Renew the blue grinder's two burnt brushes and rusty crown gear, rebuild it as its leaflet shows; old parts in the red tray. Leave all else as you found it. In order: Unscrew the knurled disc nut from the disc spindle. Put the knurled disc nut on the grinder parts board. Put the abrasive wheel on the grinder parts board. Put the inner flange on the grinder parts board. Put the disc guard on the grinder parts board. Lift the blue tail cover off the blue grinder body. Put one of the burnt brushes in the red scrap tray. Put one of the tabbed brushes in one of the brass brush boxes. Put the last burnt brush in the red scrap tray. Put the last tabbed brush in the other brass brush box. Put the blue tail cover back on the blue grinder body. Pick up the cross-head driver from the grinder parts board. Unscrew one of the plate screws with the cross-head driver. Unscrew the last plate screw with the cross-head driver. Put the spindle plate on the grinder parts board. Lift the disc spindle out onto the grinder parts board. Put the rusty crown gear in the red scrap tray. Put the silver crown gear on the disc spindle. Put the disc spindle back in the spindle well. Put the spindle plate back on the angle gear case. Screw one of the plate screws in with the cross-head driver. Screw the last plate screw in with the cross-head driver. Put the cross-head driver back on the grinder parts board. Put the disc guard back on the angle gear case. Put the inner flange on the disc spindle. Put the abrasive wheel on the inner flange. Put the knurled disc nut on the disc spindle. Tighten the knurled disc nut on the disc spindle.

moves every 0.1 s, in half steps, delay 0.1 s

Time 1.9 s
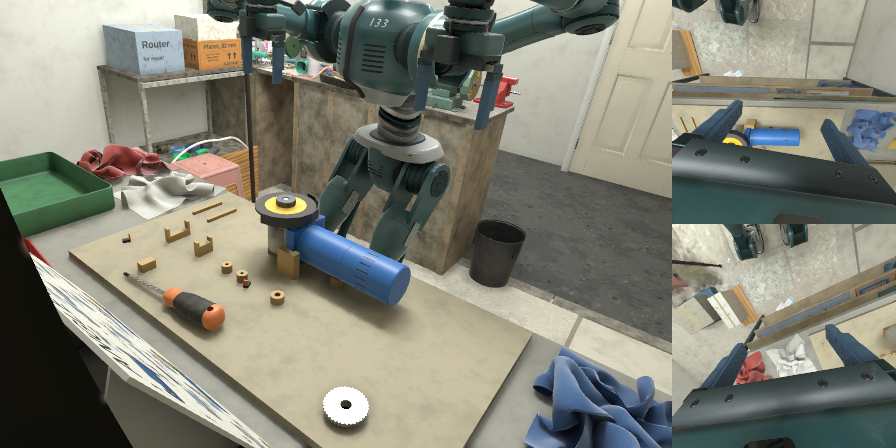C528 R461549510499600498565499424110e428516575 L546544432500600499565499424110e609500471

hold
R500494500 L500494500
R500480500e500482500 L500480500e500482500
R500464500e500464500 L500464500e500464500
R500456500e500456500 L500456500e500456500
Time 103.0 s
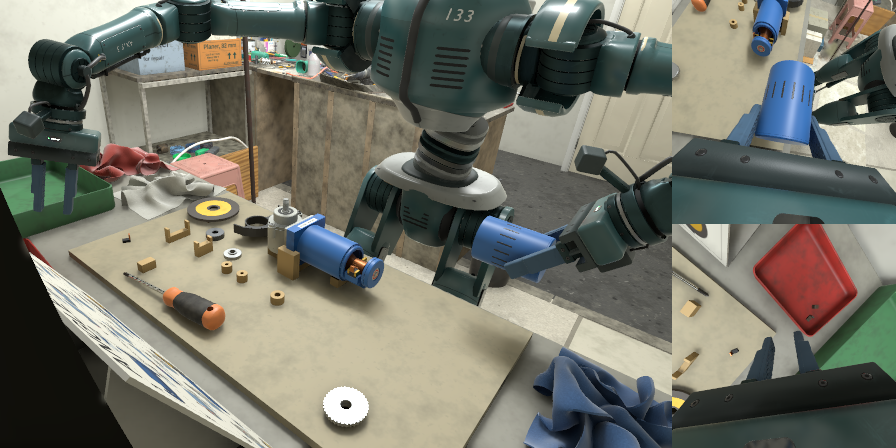C528 R398584412486598486408482466028e428517491 L563576379446572544562499578061e655518394

R588504550522478485500
R573516544522476485500
R556526534520478485500
R531528520513486490500
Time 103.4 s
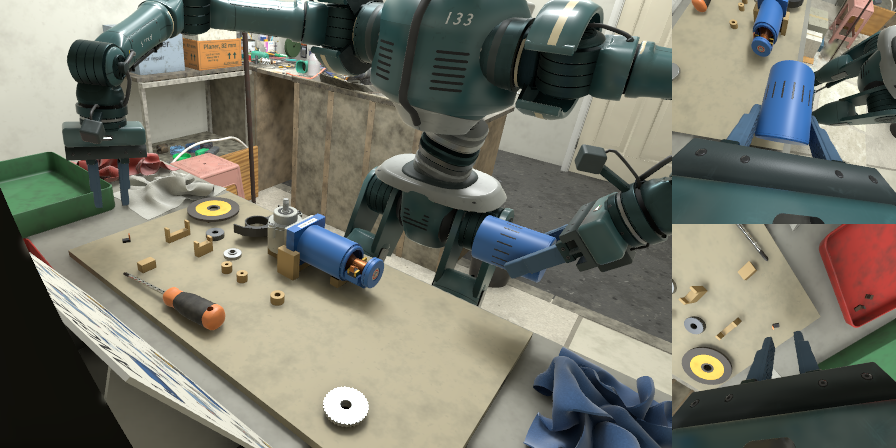C528 R414587421497600499414497449028e427516495 L563575378446572544562499578061e655519394

R511522504
R502512500
hold
hold
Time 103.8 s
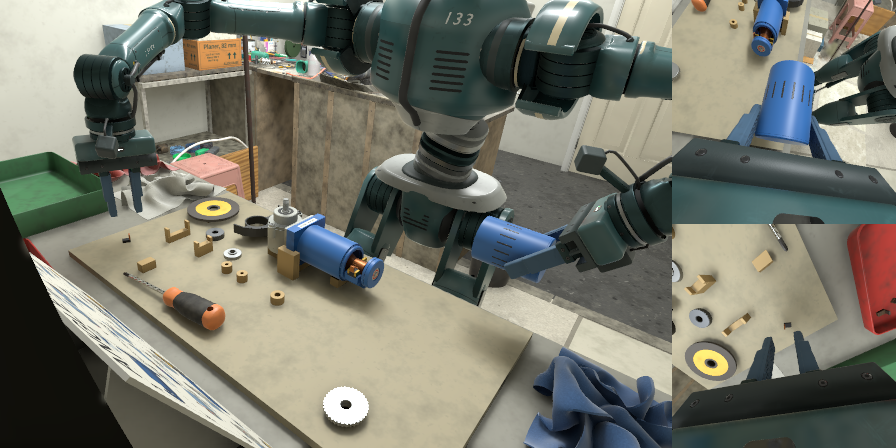C528 R415590422499600501415500447028e427517494 L563575378446572544562499578061e655519394

R500522498500514500500
R497544496500526500500
R498546498500518500500
R500534498
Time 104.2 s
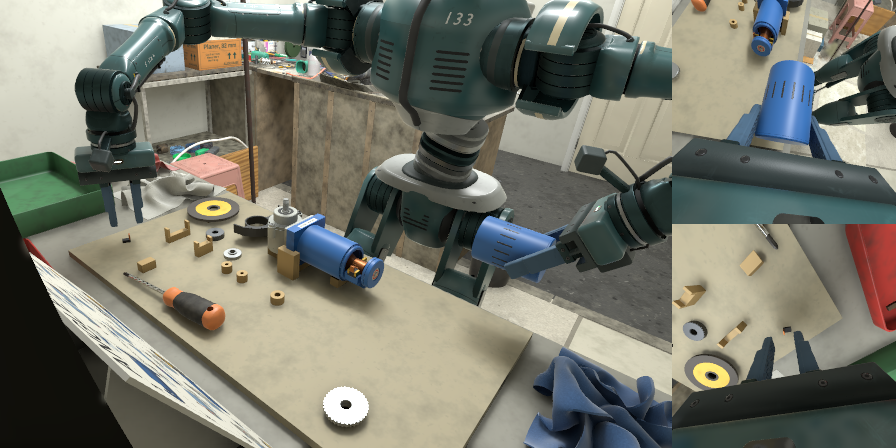C528 R415596422499600502410500457028e427519493 L563575378446572544562499578061e655519394

R500526500
R498520500
R498512502
hold
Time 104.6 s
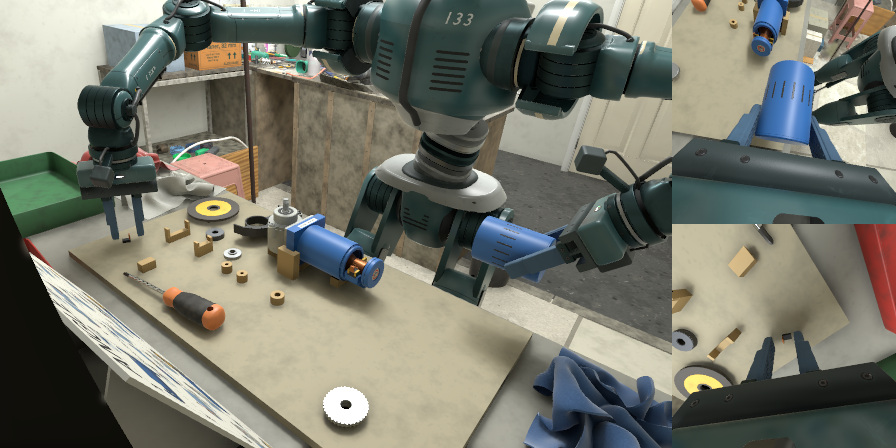C528 R414602422499600502409500458028e427523492 L563575378446572544562499578061e655519394

hold
hold
R500500500500500500472
hold
hold
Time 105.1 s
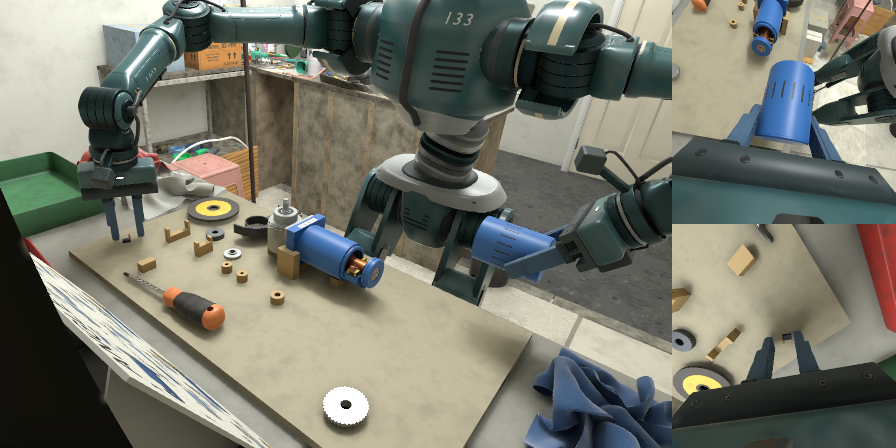C528 R414602422499600502409500458021e427523492 L563575378446572544562499578061e655519394

hold
hold
hold
hold
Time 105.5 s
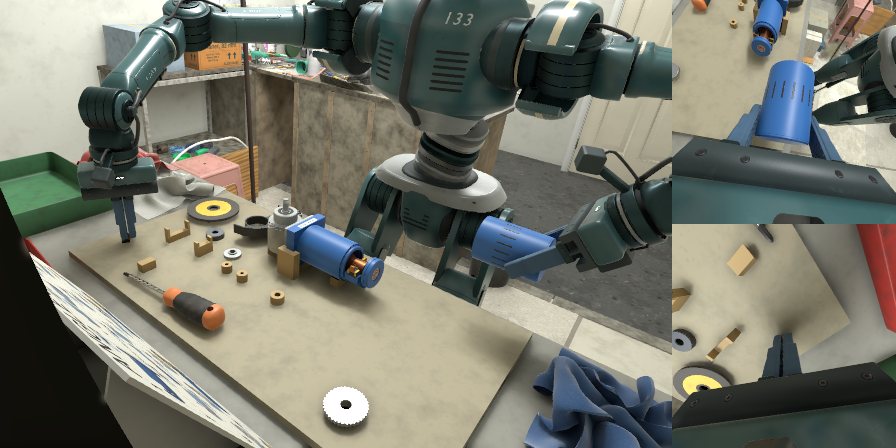C528 R414602422499600502409500458001e427523492 L563575378446572544562499578061e655519394

hold
R500482500
R504462499
R523446494500496502500
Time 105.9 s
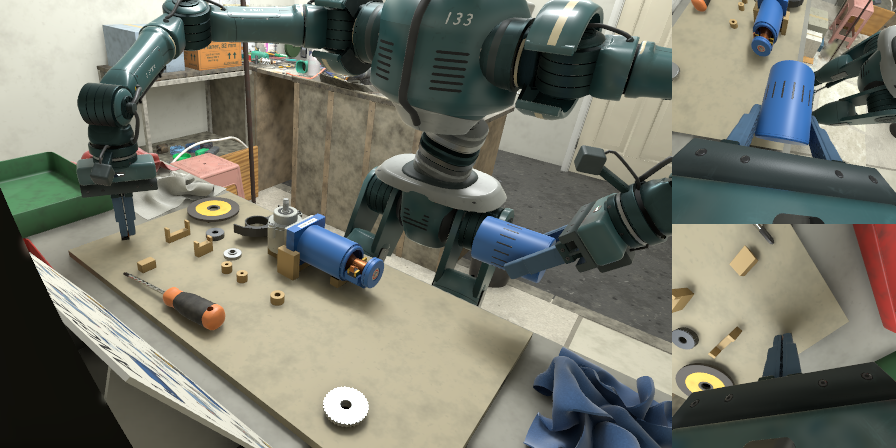C528 R415598422499600501409500458001e427521493 L563575378446572544562499578061e655519394

R547442489503490504500
R570446483505488503500
R588456479505488503500
R596464478505488503500e511470468
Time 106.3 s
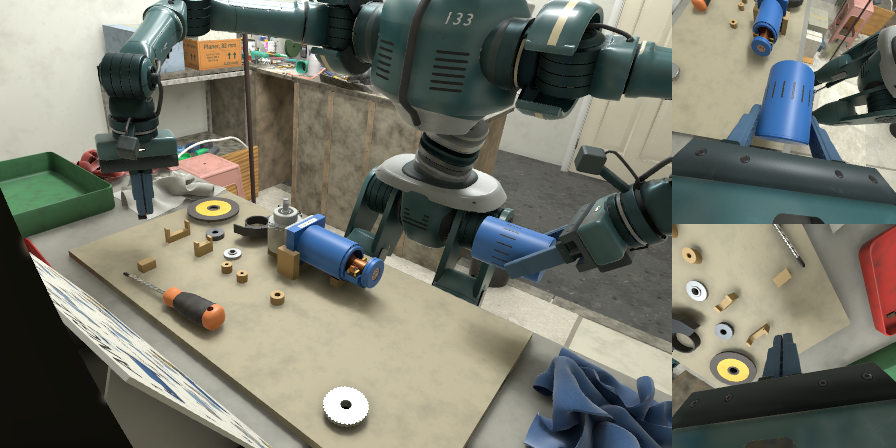C528 R427587419496600503413498451001e427516492 L563575378446572544562499578061e655519394

R598472477505488503500
R602476477505488503500
R604476476505486503500
R602478477505488503500
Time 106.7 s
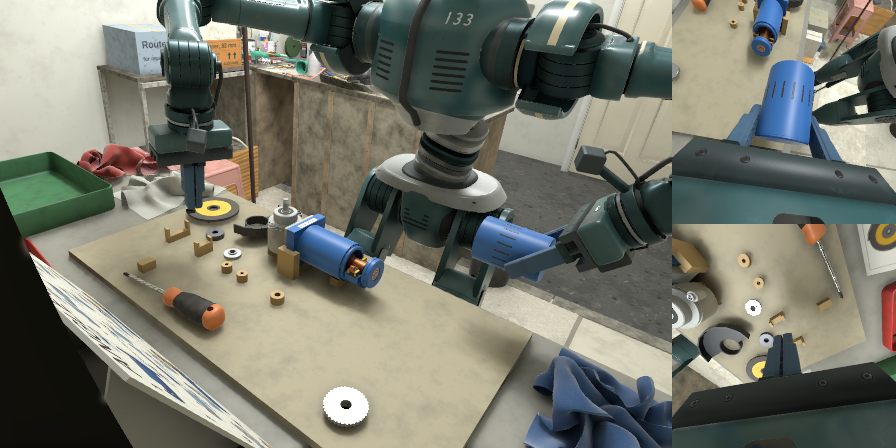C528 R449581414492600506418497443001e431511484 L563575378446572544562499578061e655519394

R602482477505488503500
R603486474504488501500
R605486474504488501500e546486430
R607488474505488503500e554484429
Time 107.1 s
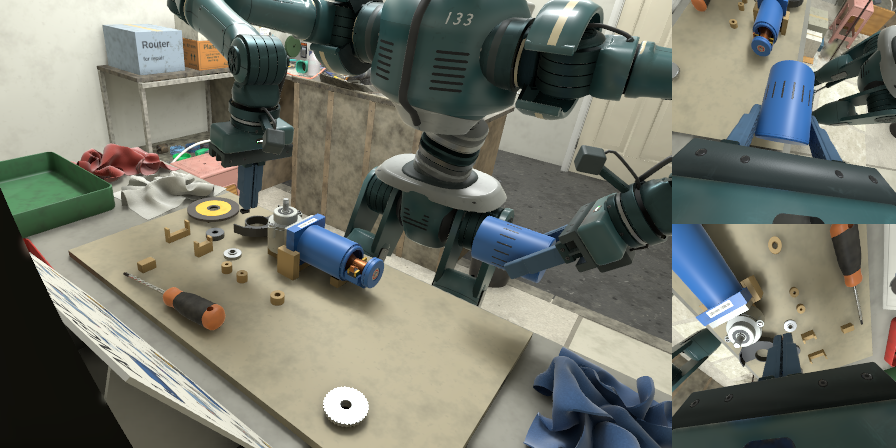C528 R474577408489599508424497435001e440507467 L563575378446572544562499578061e655519394

R607492474505488503500 L500500500500500502500
R605496474505488503500
R604502476504488501500
R604508478504488501500
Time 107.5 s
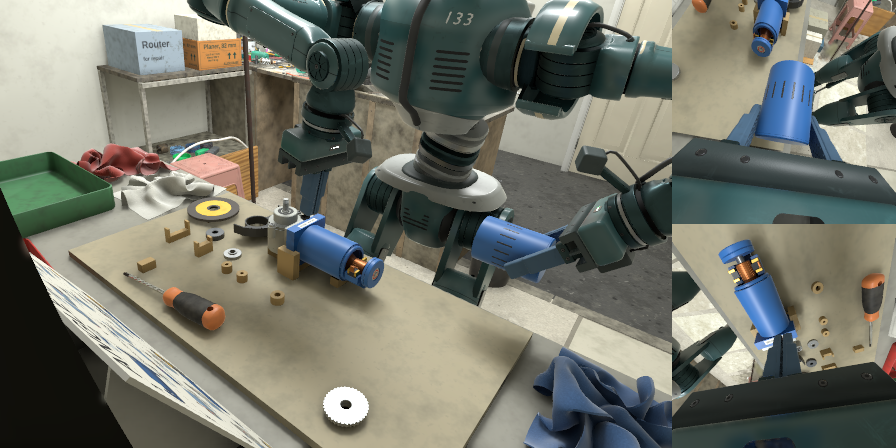C528 R498576403485598511431498428001e455506451 L563575378445571544562499578061e655519394

R600514479504488501500
R580524482505486503500
R555532486505488503500
R525532492
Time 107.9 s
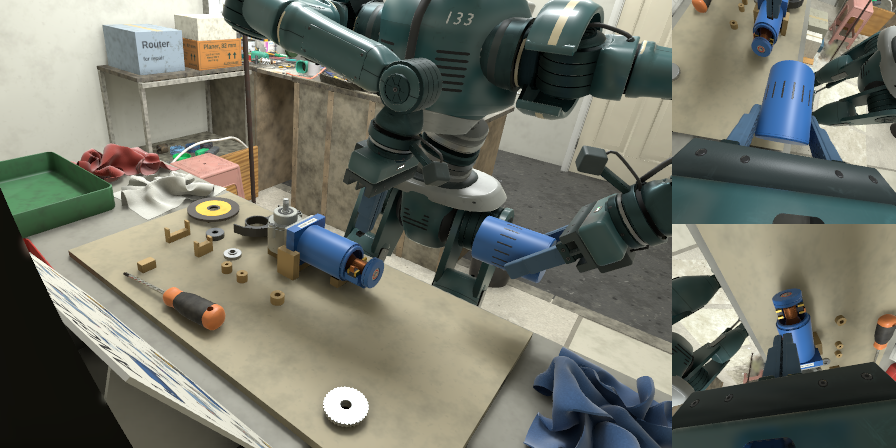C528 R516581399482597513438499422001e470510441 L563575378445571544562499578061e655519394

R506530499500498498500
R498528500
R498526500
R500516500
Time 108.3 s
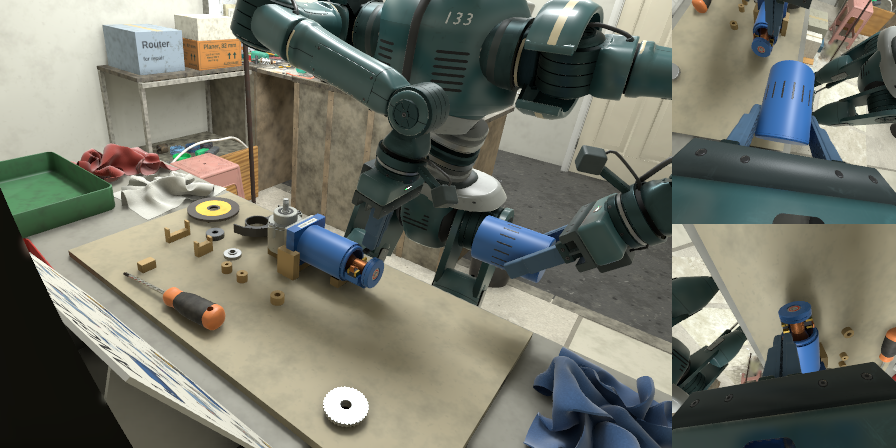C528 R516587399482598513439500421001e471514440 L563575378445571544562499578061e655519394

hold
hold
R502504500
R502508500
R502508500
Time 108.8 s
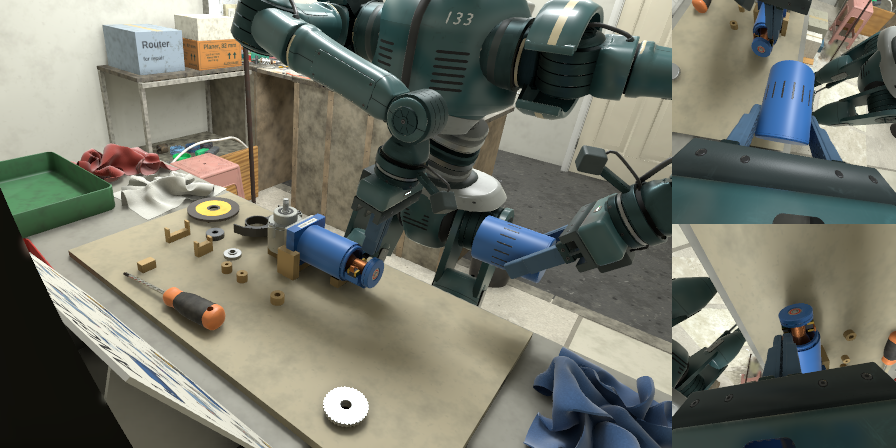C528 R517588399482598513439499421001e471514440 L563575378445571544562499578061e655519394

R500506500
R502504500
R502502498
R502502498498500498500
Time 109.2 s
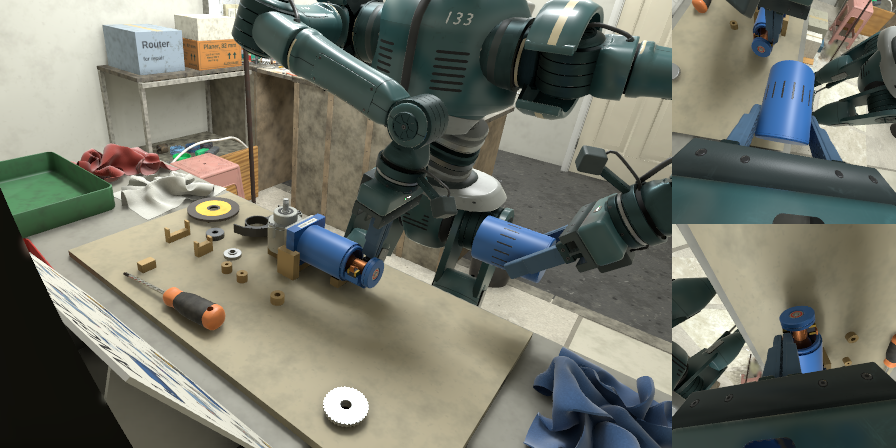C528 R517589399482598513439499421001e472515440 L563575378445571544562499578061e655519394

R502502498495498495500
R502500500492498487500
R500500500487500484500
R498500500485502482500
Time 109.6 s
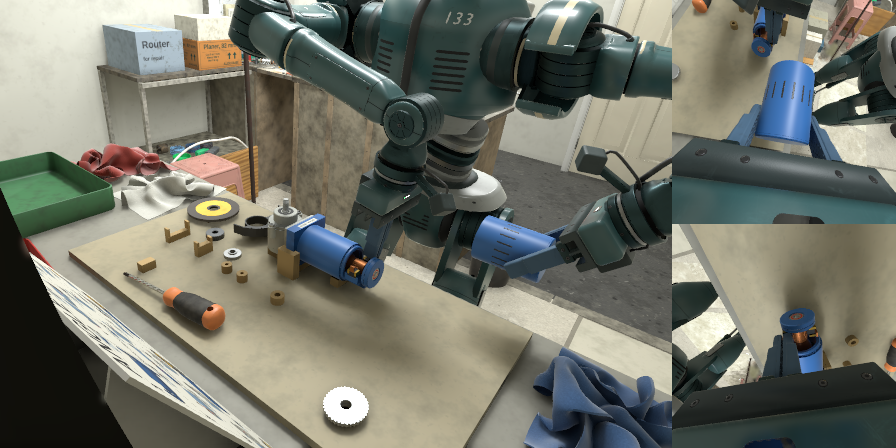C528 R517590398488599508439500421001e466515442 L563575378445571544562499578061e655519394

R498502502487500484500
R498504502492500489500
hold
R498502500
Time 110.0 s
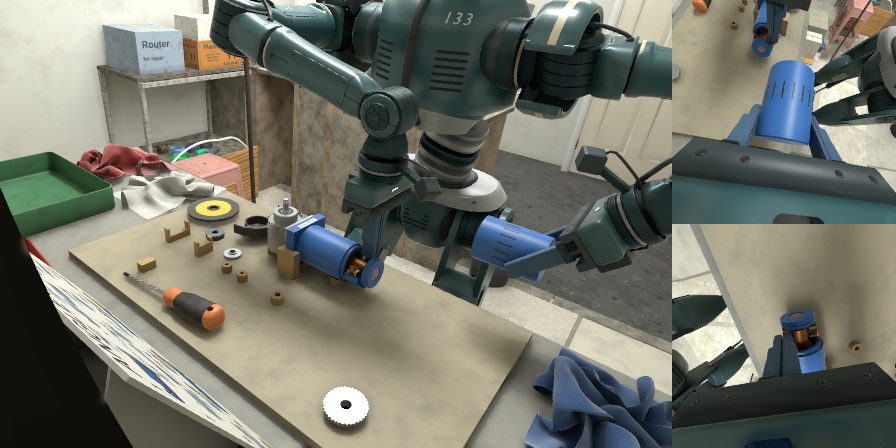C528 R517590399498600500439499421001e461516446 L563575378445571544562499578061e655519394

hold
hold
R500500500
hold
R500504500
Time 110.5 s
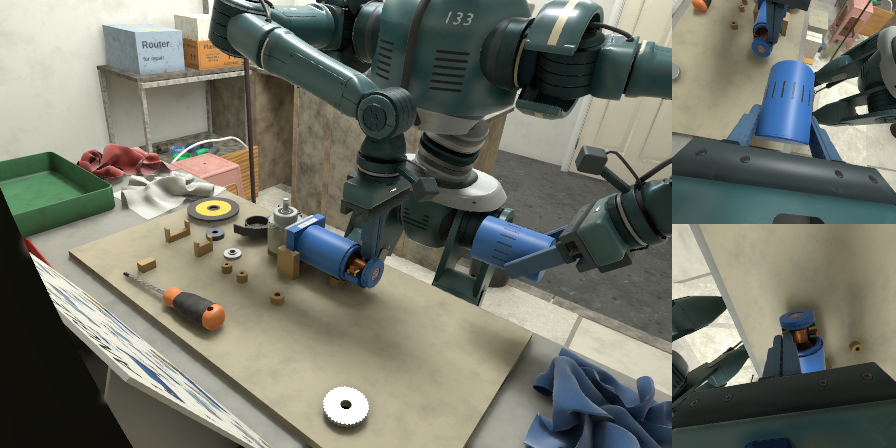C528 R517590399498600501439500421001e461516446 L563575378445571544562499578061e655519394

R500508500
R500508500
R500508500
hold
hold
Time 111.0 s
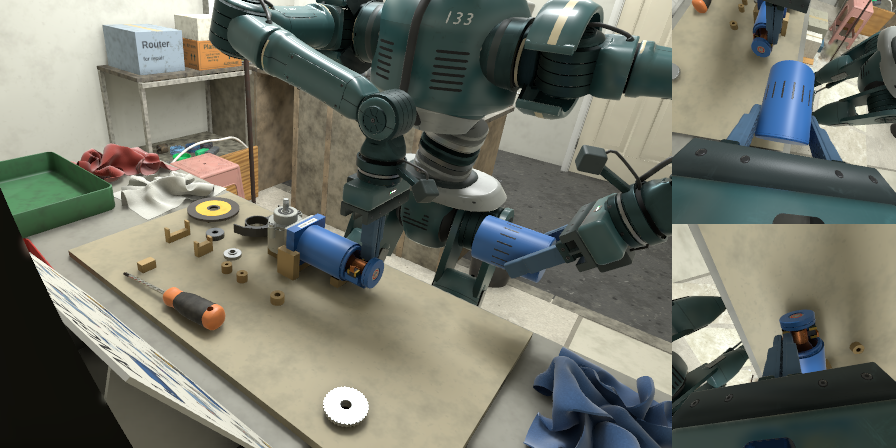C528 R516591399498600500439499421001e461517446 L563575379445571544562499578061e655519394

R500506500
R498504500500500500514
R498504500500500500507
hold
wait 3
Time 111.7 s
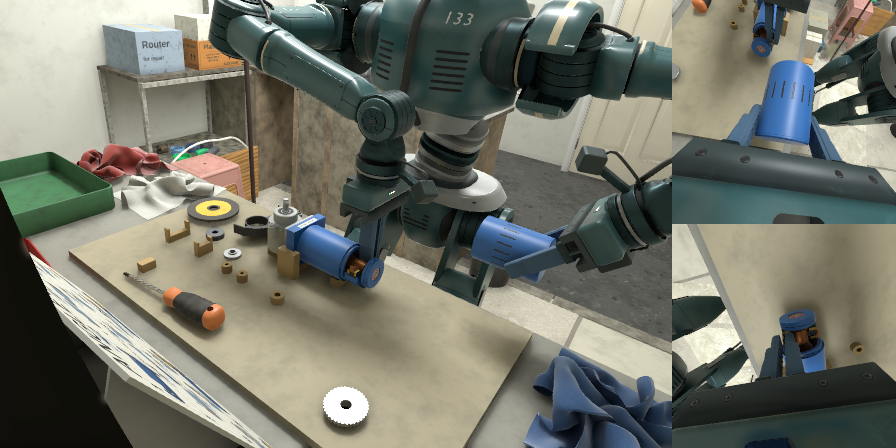C528 R516592399498600501439499421006e461517446 L563575378445571544562499578061e655519394

hold
hold
R502484500 L478518501
R502466500 L454536501
R500460500 L431550498
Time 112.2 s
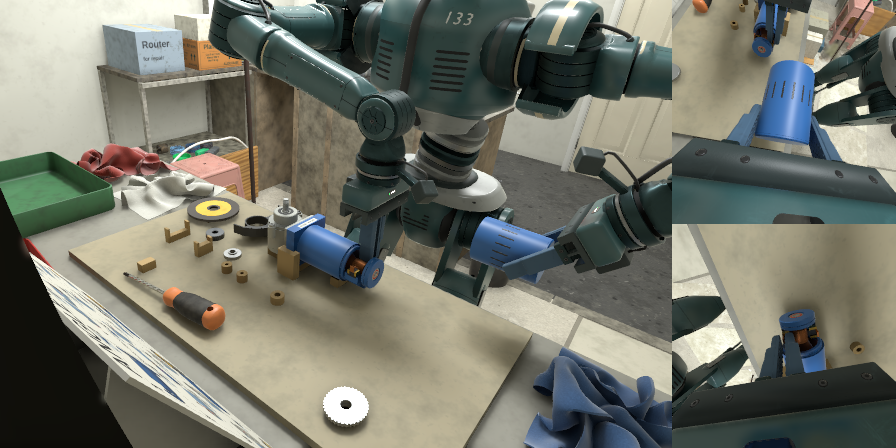C528 R517589399498600500439499421006e461515446 L560578379445571544562499578061e652521390

R494460501500500500540 L415556499
R473458510500500500540 L410560503
R446454518500500500538 L412558509
R421456524e445470551 L421546516
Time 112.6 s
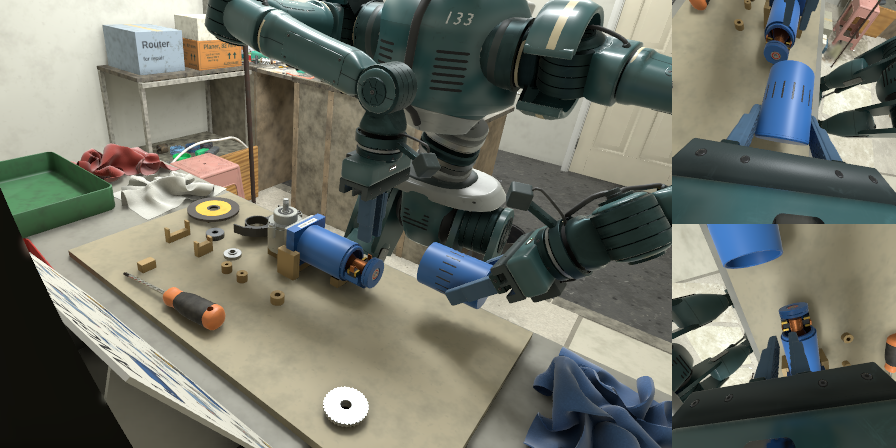C528 R512580400498600500439499421024e455510450 L542591379446571545562499578061e637529377

R405464528e438476562 L436530518
R399470531e439482568 L456514517498498500500
R406474532 L474504514
R423480526 L482498515
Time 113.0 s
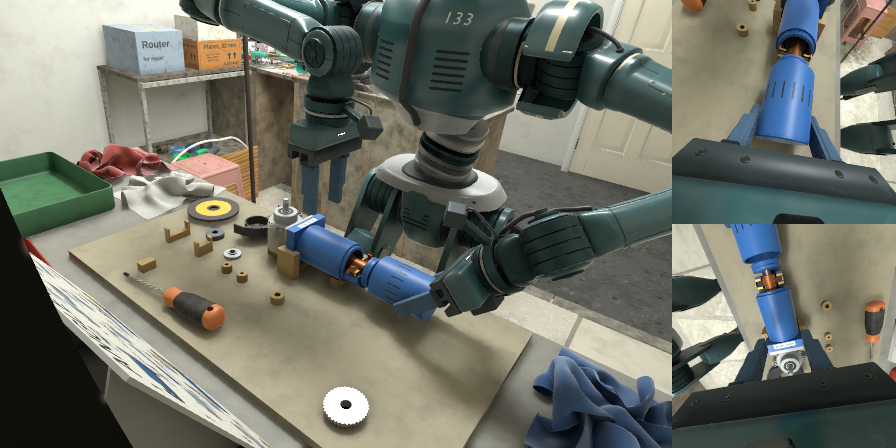C528 R492572406499600500439499421049e442506465 L529596382445571544562499579061e629533372

R444488518 L482498515
R471494510 L489500510
R490498503
hold
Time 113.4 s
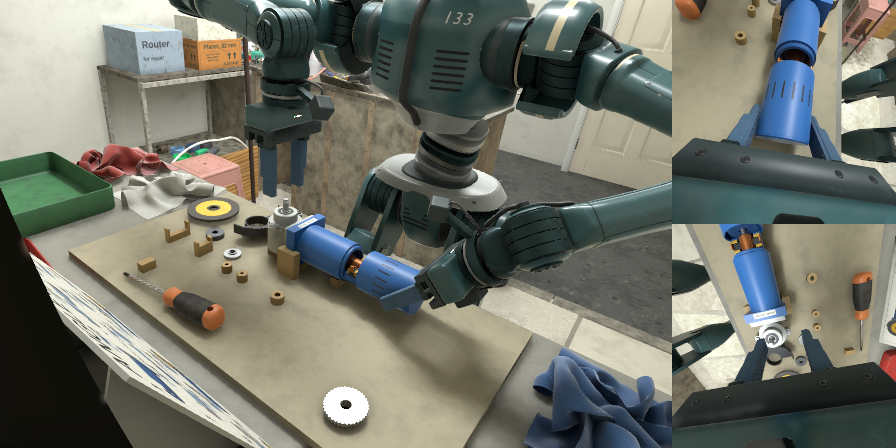C528 R482570410499600500439499421049e438505471 L526596385445571543562500579061e628533372

hold
L496498503
L493498505500502500500
L487498508
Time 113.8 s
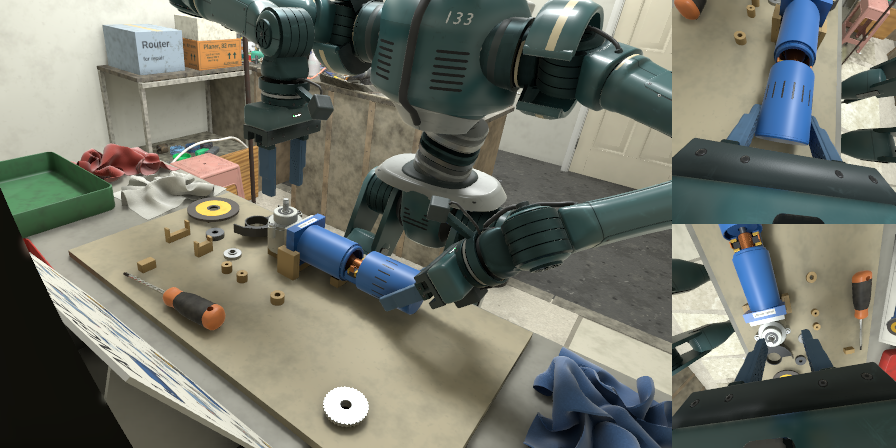C528 R482570410498600500439499421049e438505470 L526596385445571544562499579061e627534371

L484500513
L482500515
L484498515
L488498512
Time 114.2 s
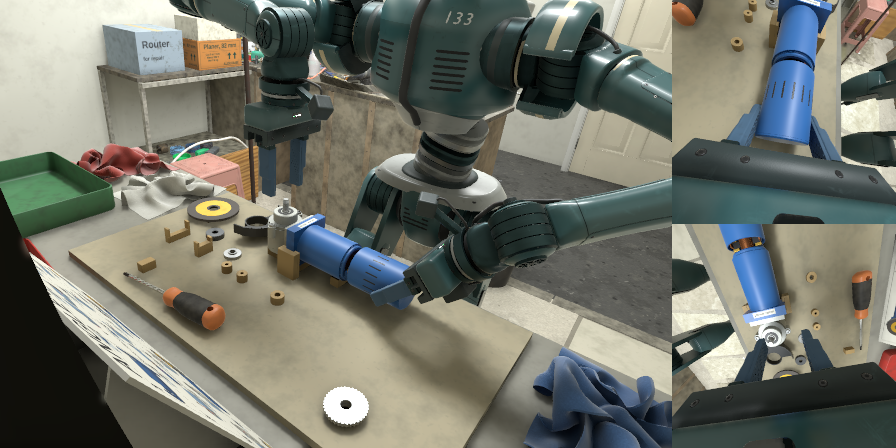C528 R482570410498600500439499421049e438505470 L523596388446571544562500578061e624534370

L489500510
L489500508
L489500508
L493498507
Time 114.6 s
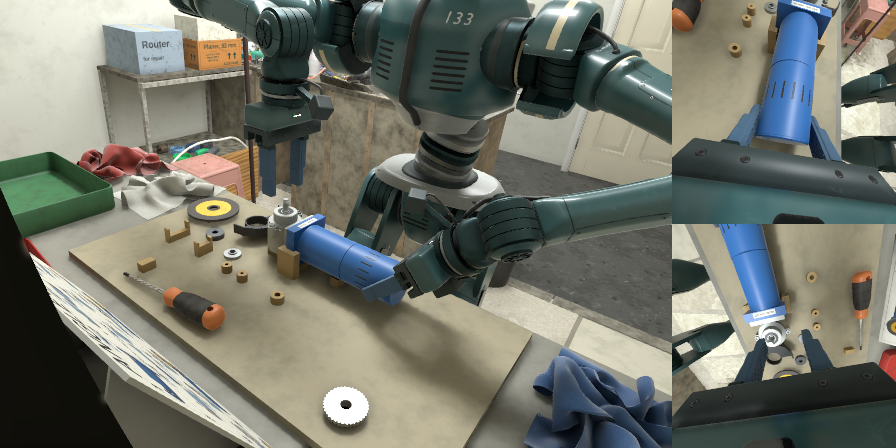C528 R482570410498600500439499421049e438505470 L520596389445571544562500578061e622535369

hold
hold
L500498502
L504500499
hold
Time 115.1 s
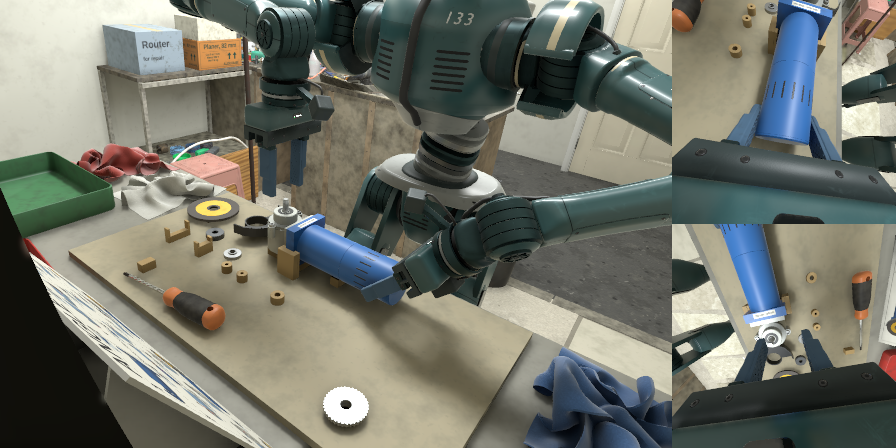C528 R482570410498600500439499421049e438505470 L520596389445572544562500578061e623535369

L504498499
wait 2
L502498500
L500500500500500500517
hold
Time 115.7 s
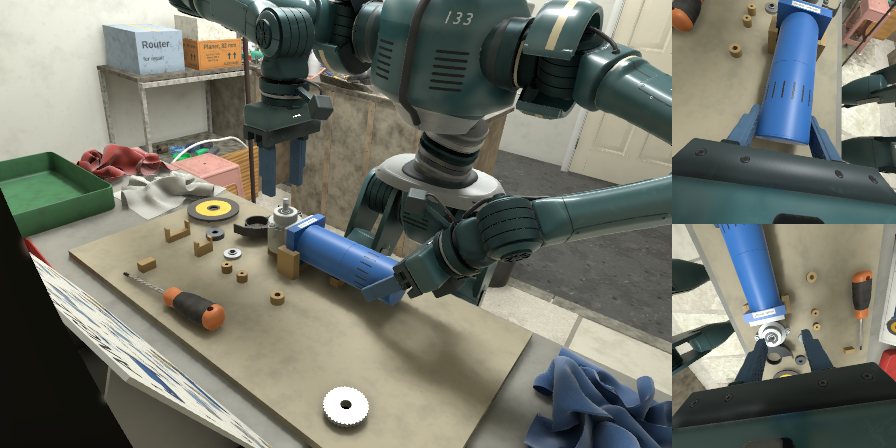C528 R482570410498600500439499421049e438505470 L520596389445572544562500579061e623535369

hold
hold
hold
hold
R500480500 L511484490
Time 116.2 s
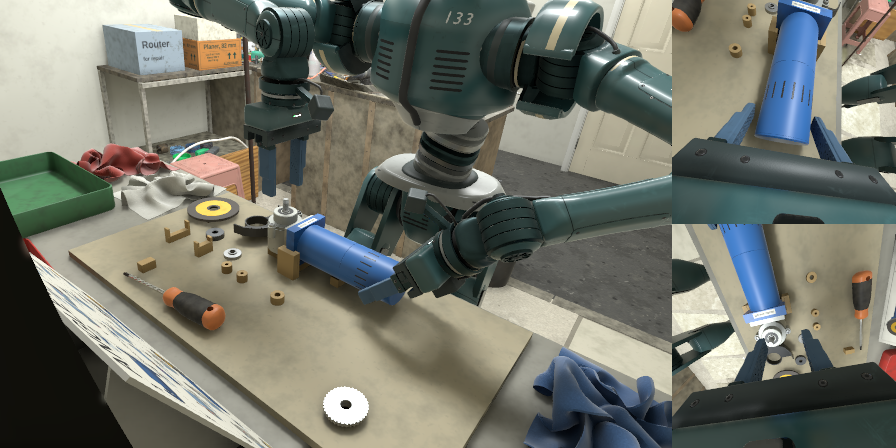C528 R482570410498600500439499421049e438505470 L521596389445571544562500579078e623535369

R496460499 L521470481
R473466482500498500500 L527462478
R447488459500496500500 L527460478
R431514444502496500500 L533448479
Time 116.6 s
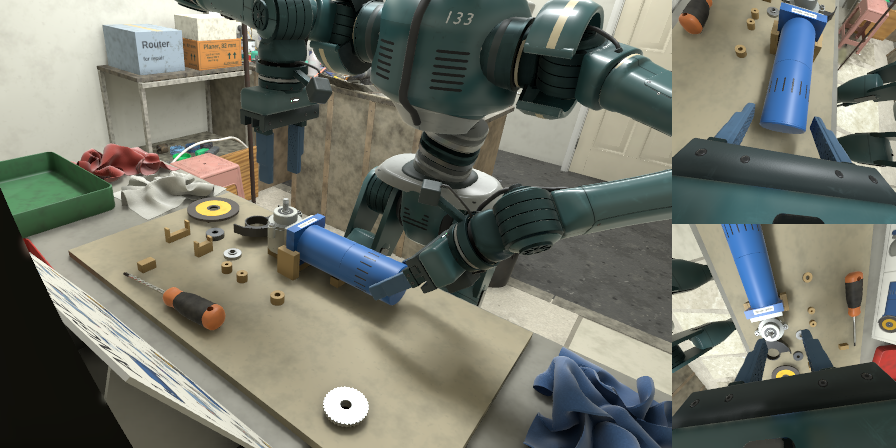C528 R478564407498600500439499420049e438504471 L525589385445572543562500579078e629531372

R426534436500494500500 L542436482
R428544436 L538438486
R428550438500496502500 L529450492
R430554440500494502500 L516474496
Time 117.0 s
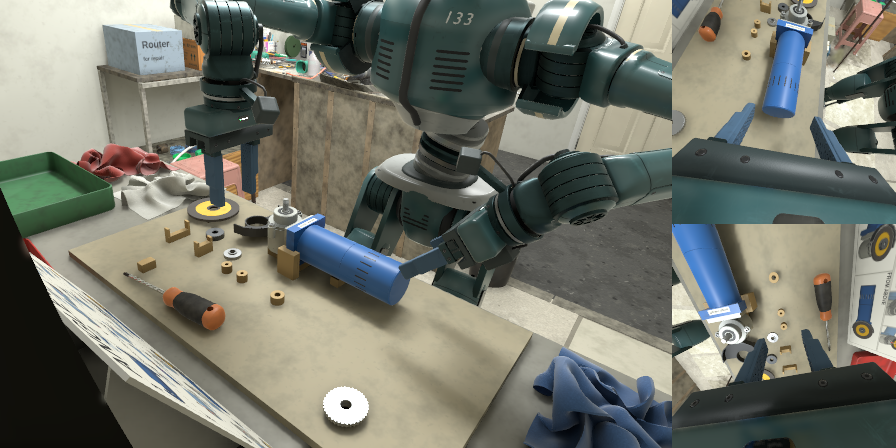C528 R464570395499600501442500419049e440509466 L533578382445572543562500579078e635527375

R433556443498494502500
R445558454498496500500
R460558465498496500500 L498500500
R479544479
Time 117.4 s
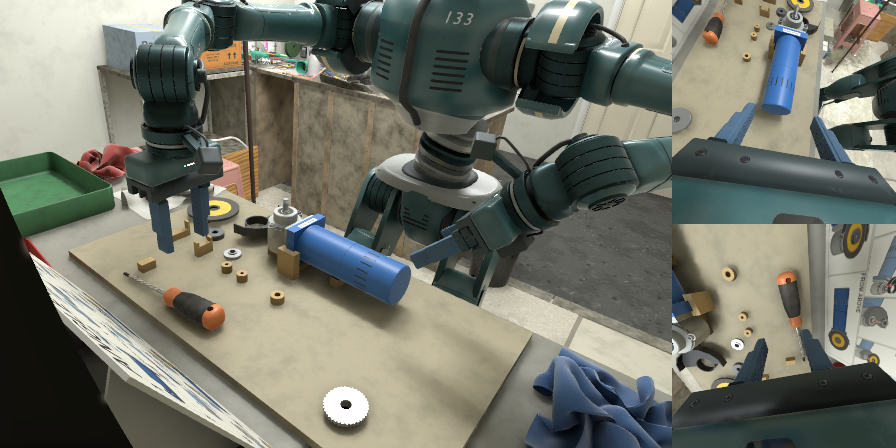C528 R449583382499600501445501416049e448520456 L535575382445572543562500579078e637526376

R495526491498498502500
hold
R502504500
hold
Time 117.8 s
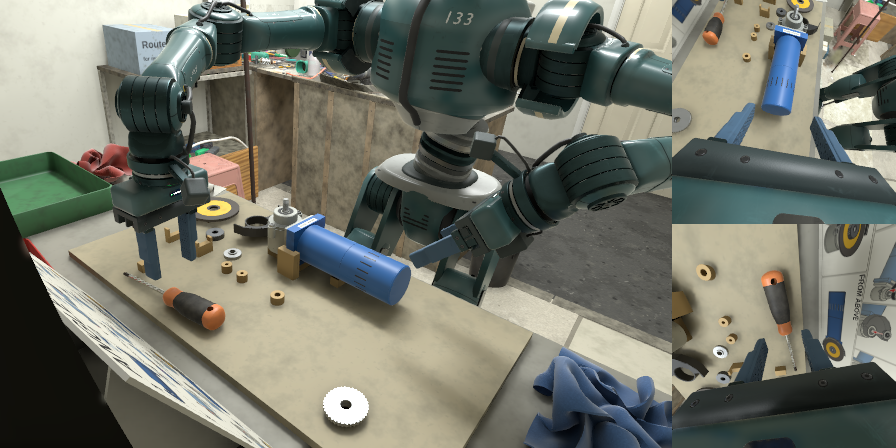C528 R448588380498600501446499416049e449522455 L534575382445572544562500579078e637526376

hold
R500518500
R500538500
R500548500
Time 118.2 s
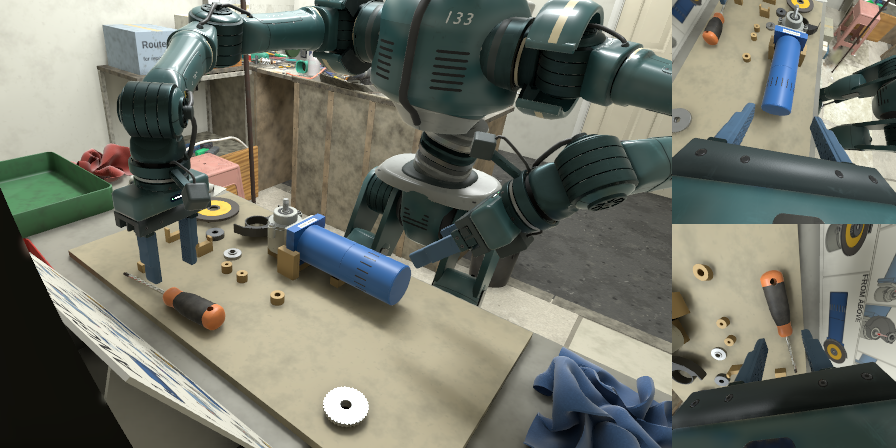C528 R448592380498600500446499416049e449524455 L534575382445572544562500579078e637526376

R498544500
R498536500
R500528500
R500524500
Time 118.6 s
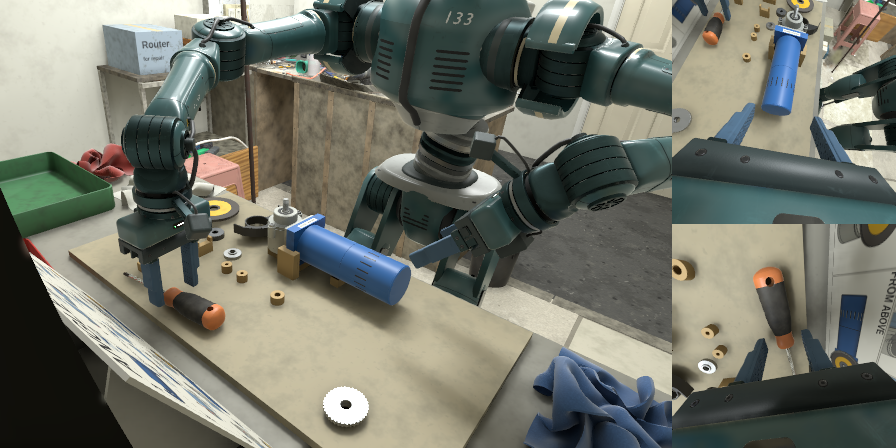C528 R447600380498600500446499416049e451528454 L534575382445572544562500579078e637526376

R500522502
R500514502
R500504500
hold
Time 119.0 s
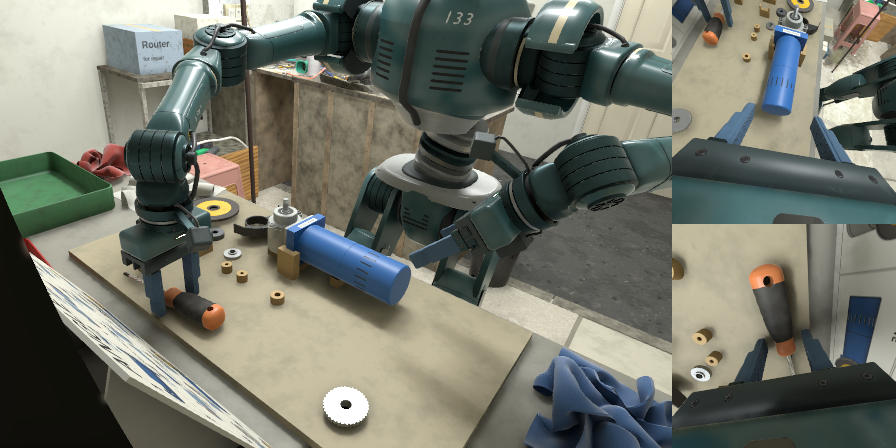C528 R447603380498600500446499416049e451530454 L534575382445572544562500579078e637526376

hold
R500500500500500500460
R500500500500500500460
R500500500500500500460
R500500500500500500461
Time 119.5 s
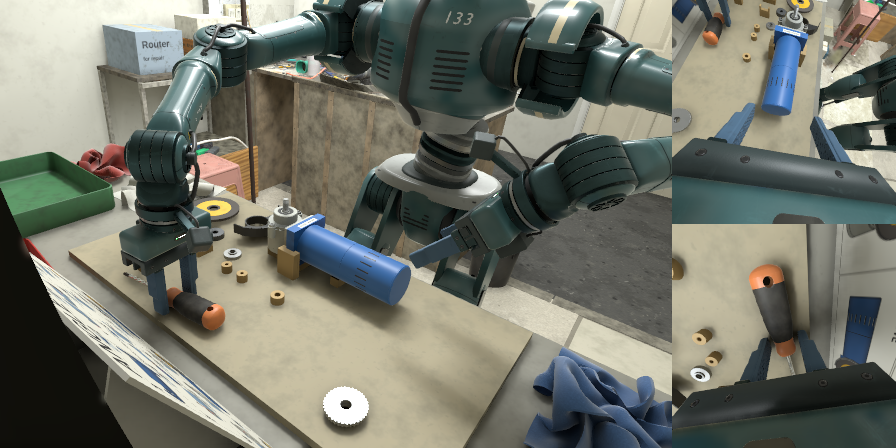C528 R447603380498600500446499416030e451530454 L534575382445571544562500579078e637526376

hold
hold
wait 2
R500476500 L494490501491512505474
R502452502500500498500 L484480504482524513500
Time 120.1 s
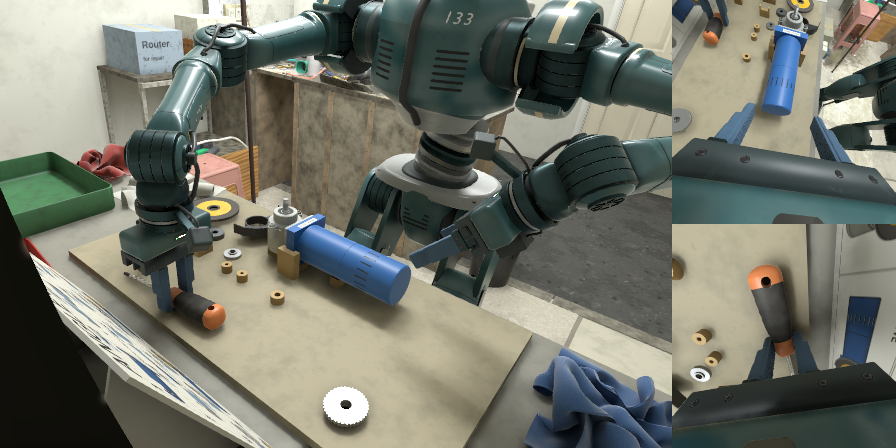C528 R447603380498600501446499416026e451529454 L534575382445572544563500578078e637526376

R516432510490502487500 L477468509478528515500e482490487
R532426522482504476500e441458563 L475462512478526515500
R544420536480504473500e435462578 L470454513480526513500
R555420544479504471500 L468452513480526513500
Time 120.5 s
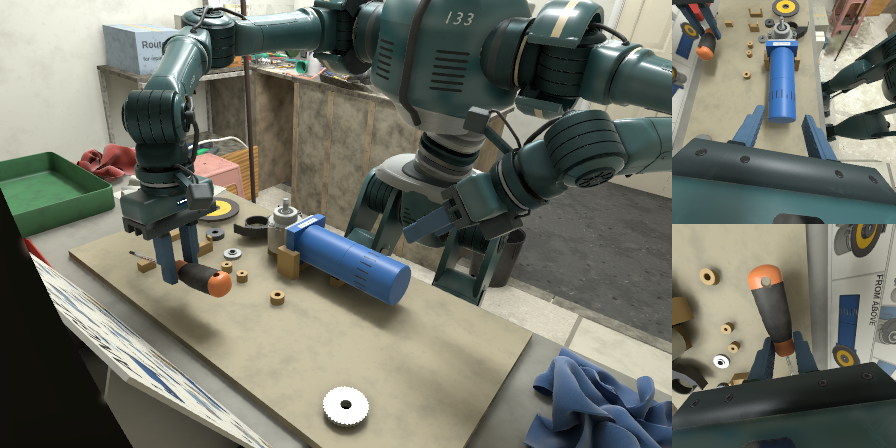C528 R452588384509599491444498417026e440521466 L529567384446573543576520562052e632524373

R558420548479504469500 L466452513478526515500
R558418550477504469500 L464450515478528515500
R561422554479502471500 L464452517480528513500
R561426554479502471500 L464454515480526513500
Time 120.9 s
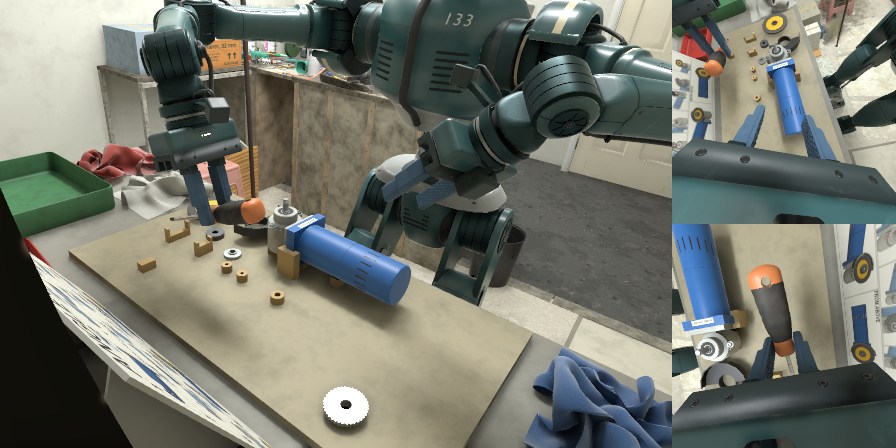C528 R464571395529592475442497419026e430518484 L522556387447574542584537540052e624523369

R561424554479504469500 L464454515480526515500
R558426552481504466500 L464454515480528515500
R549440541481502468500 L464454517480528515500
R538456527481502470500e492512554 L462454518480528515500
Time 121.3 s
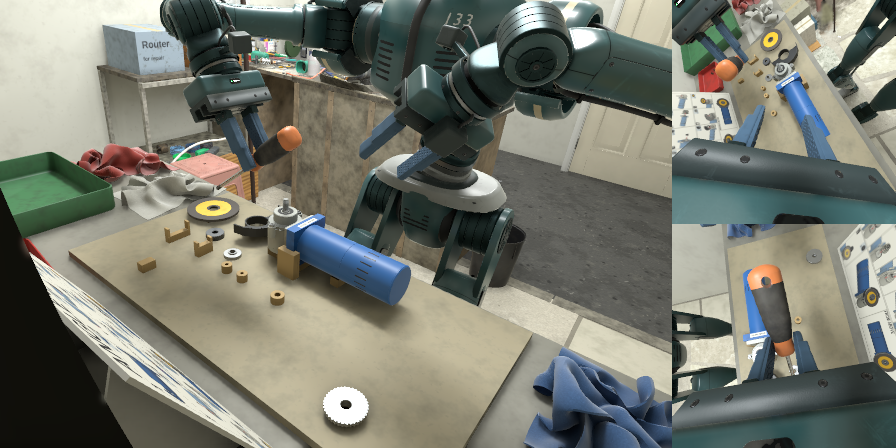C528 R477555406548579461439498421026e426520500 L514546390448575541585550516052e615521365

R522474513487502482500 L460454518480526513500
L458454518478526513500
L460456518480528515500
L460458518480528515500e451474495
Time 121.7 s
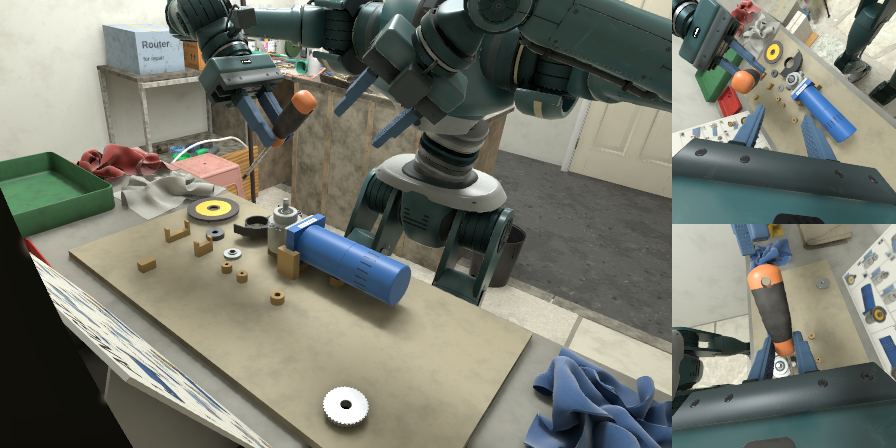C528 R481551409556570455438499422026e425521505 L505536394448576539580560489052e603517362

L459464520480528513500
L459470520480528513500
L462484520480528513500
L468498519482526513500
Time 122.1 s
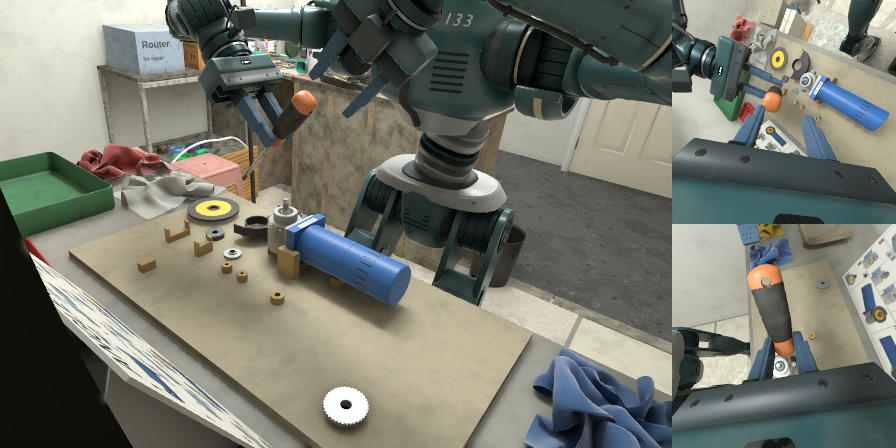C528 R481551409556570455438499422026e425521504 L496529398449577539568563463052e592512362

L474516518489516510500
L478528517
L480532515
L480532515
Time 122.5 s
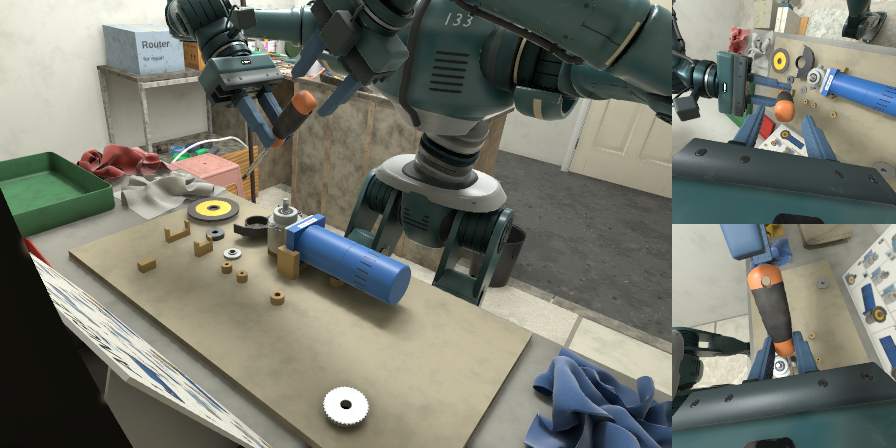C528 R481551408555570455438499422026e425521504 L491533402449577539561564453052e587514362

L478534517
L480534517
L486524512
L491516507
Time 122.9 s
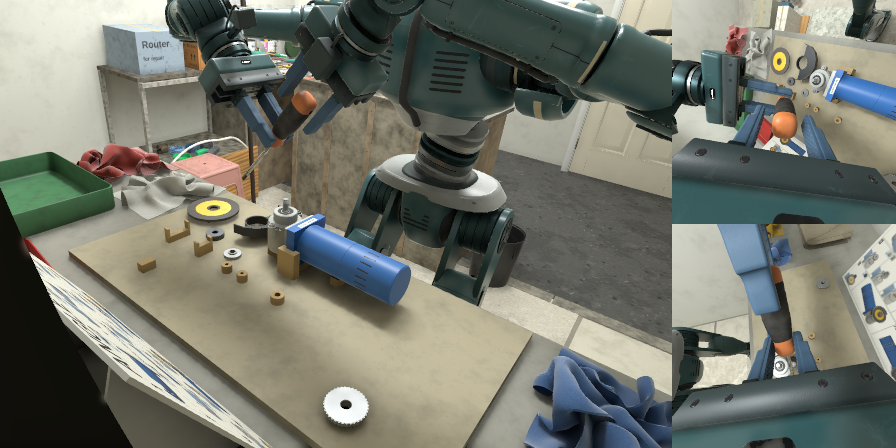C528 R481551409555570455438499422026e425521504 L487539405449577539561564453052e583517362

L493512507
L493512505
L494506503
hold
